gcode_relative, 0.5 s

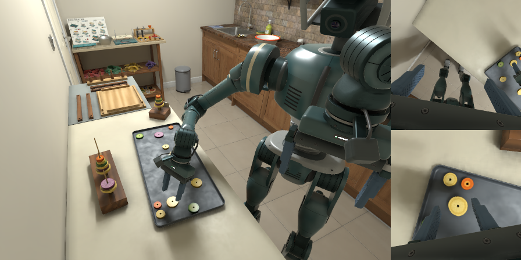R 449 -306 65, 37 -2 -93, -6 -100 0, 56. L 474 81 403, 0 0 -100, 0 -100 0, 110. Base. Camera 807 68 690, -65 -49 -57, -60 80 0

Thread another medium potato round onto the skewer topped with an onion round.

T1 G91 G1 X0.7 Y-0.2 Z-23.5
